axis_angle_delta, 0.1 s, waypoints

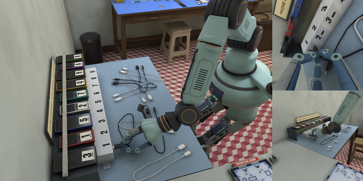R 605 300 38, 88 -3 -46, -47 -1 -89, 0, tips 0 -3 143, 10 5 148, -8 5 147. Base. Camera 666 722 672, -18 -73 -66, -97 25 0

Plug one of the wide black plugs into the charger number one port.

position: 0.9 0.0 0.1; rotation: 0.05 -0.96 -0.27 0.3; gripper: 3.7; thumb: 0.0 2.0 -1.5; index: -3.5 -1.9 -3.2; middle: 3.5 -2.1 -3.3
base: 0.0 0.0 0.0
